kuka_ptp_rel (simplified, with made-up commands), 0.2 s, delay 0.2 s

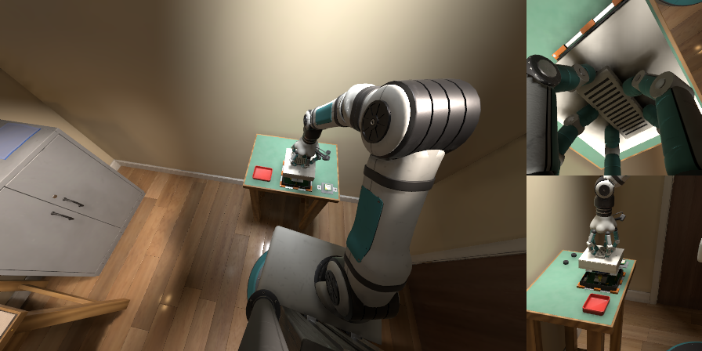R joints -21 28 109 0 43 -76, 533 184 142, 0 0 -100, -13 99 0, 65, tips 0 -43 146, 25 -7 147, 26 31 145, -25 30 145, -25 -7 146. Torso joints 704. Camera 6 209 834, 48 16 -86, 31 -95 0

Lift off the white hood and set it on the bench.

PTP_REL {A1 -2.12, A2 4.61, A3 -6.41, A4 0.22, A5 1.75, A6 6.95}
GRIP(50.5)
